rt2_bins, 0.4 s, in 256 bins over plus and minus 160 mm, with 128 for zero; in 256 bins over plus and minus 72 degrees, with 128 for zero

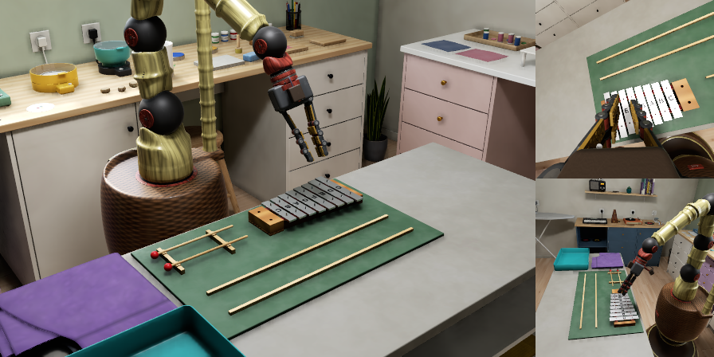R 519 155 165, 46 12 -88, -22 -94 -25, 22. Base. Camera 1610 -793 789, -72 54 -44, 60 80 -1

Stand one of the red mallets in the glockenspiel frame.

0 134 60 145 153 150 105 213 128 128 128
